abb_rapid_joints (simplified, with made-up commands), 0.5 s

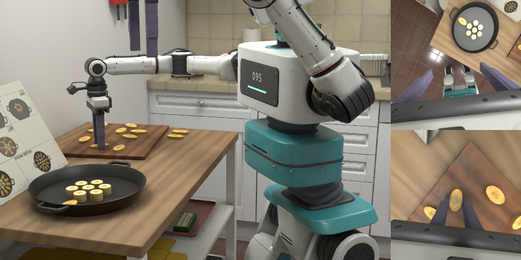R joints 74 74 -72 77 85 -92 0, 449 -545 32, 0 0 -100, 3 -100 0, 33. L joints 147 -14 -136 38 -15 109 -140, 440 -19 405, 0 0 -100, 0 -100 0, 128. Torso joints 341. Base. Camera 804 1228 556, -36 -90 -26, -93 37 -1
T_ROB_R: MoveAbsJ [74.4,74.4,-72.4,76.9,85.4,-91.6,0.3], v10, fine, tool0;
T_ROB_R: g_MoveTo 33.1;
T_ROB_L: MoveAbsJ [147.3,-13.6,-135.5,37.9,-14.5,108.8,-140.3], v10, fine, tool0;
T_ROB_L: g_MoveTo 128.0;
Set_torso [341.0];
Set_base [0.0,0.0,0.0];

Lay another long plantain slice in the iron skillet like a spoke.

T_ROB_R: MoveAbsJ [79.5,73.0,-71.3,81.1,85.3,-98.2,10.2], v150, fine, tool0;
T_ROB_R: g_MoveTo 29.1;
T_ROB_L: MoveAbsJ [147.3,-13.5,-135.5,38.2,-14.5,108.6,-140.3], v10, fine, tool0;
Set_torso [341.8];
